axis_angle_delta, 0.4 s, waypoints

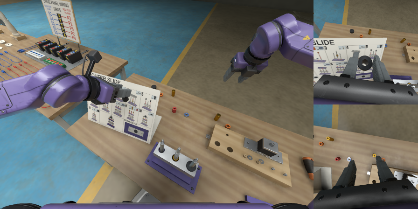R 546 -331 313, 34 -6 -94, -17 -99 0, 50. L 458 126 325, 63 -44 -64, -58 -82 -1, 37. Base. Head 0 50. Camera 127 0 635, 64 0 -77, 0 -100 0

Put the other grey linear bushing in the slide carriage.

right position: 0.0 0.0 0.0
left position: -3.7 -4.1 0.5; rotation: -0.01 0.00 -1.00 29.5; gripper: 3.2
